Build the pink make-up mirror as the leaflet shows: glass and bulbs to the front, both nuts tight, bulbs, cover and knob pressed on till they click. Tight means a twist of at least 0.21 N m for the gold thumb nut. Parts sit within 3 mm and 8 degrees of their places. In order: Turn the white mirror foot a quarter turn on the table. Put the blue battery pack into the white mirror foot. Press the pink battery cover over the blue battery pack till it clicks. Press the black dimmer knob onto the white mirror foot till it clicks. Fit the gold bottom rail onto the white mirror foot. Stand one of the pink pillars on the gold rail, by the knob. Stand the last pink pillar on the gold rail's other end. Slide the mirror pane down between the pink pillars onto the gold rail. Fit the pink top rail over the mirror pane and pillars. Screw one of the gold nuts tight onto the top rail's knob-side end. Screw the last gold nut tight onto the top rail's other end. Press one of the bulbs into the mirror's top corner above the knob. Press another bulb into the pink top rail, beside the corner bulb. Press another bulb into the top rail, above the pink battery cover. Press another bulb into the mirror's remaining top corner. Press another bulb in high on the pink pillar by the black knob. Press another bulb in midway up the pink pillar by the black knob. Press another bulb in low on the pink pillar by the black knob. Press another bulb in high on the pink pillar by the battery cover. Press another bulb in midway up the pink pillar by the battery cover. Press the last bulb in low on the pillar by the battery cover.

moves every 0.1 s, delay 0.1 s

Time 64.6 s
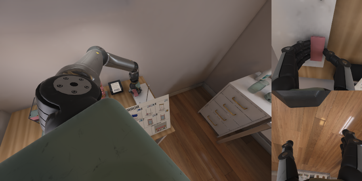C553 R559779170509599490573500568126t500421643i523577645m500578644r477578645e562632173 L494700396504600502406504467031t500525644i523476646m500476646r477476646e447577361 E549553

Lt500491500i500498502m500503501r500500501
Lt500511506i500476505m500485505r500472504
Lt500536505i500446497m500462503r500442496
Lt500546500i500438487m500456499r500432483
Lt500539496i500454484m500470496r500450479
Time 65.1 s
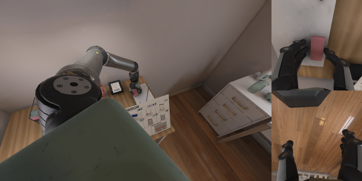C553 R559779170509599490573500568126t500421643i523577645m500578644r477578645e563632173 L495699396504600502406504467058t500536650i523451651m500460651r477448651e447577362 E549553

Lt500523494i500476488m500483495
Lt500510496i500487491r500490492
Lt500506498i500491492
L499497498t500502499m500501500r500498498e503496502
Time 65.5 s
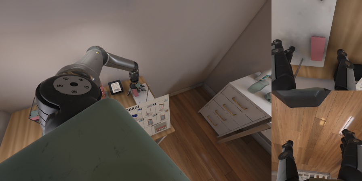C553 R559779170509599490573500568126t500421643i523577645m500578644r477578645e562632173 L494700396504600502406504467126t500572646i523403634m500428647r477399631e447577361 E549553

L498487498t500497499m500506500
L494475497t500492499m500509500
L482467492500501500500t500490499m500510500
L472463488500503500500t500490499m500510500
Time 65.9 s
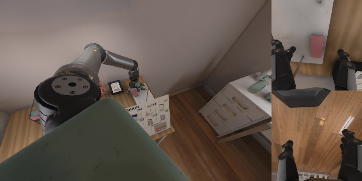C553 R559779170509599490573500568126t500421643i523577645m500578644r477578645e562632173 L493695395504600502406504467119t500570646i523402633m500433647r477398629e443573362 E549553

L466457484501511499500t500491500m500510500
L465450482503520497500t500493500m500511500
L464450480504525497500t500494500m500511500
L463452478505528498500t500493500m500511500
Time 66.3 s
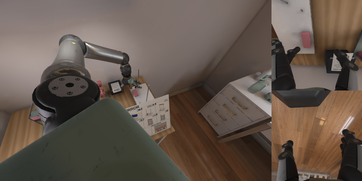C553 R559779170509599490573500568126t500421643i523577645m500578644r477578645e562632173 L480676390507600504402507483095t500559645i523402633m500446647r477398629e422561358 E549553

L460455476505531498500t500493500m500511500
L457459475506533499500t500492500m500511500
L452466473506535500500t500491500m500512500e452481450
L449473473506536501500t500491500m500512500e457481446
